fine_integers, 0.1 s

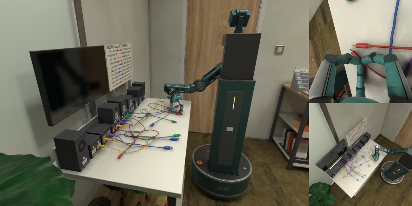R -248 382 6, -46 -35 -81, 64 50 -58, 3, tips 0 -9 134, 10 6 136, -9 5 136. Base. Camera -1456 287 535, 91 22 -35, 23 -97 -1
-24838,38151,638,-12201,-24707,7908,337,0,-879,13397,978,565,13605,-855,494,13643,0,0,0

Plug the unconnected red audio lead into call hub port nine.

-24846,38130,591,-12208,-24703,7926,0,0,-727,13352,287,170,13101,-103,42,13096,5,0,-2
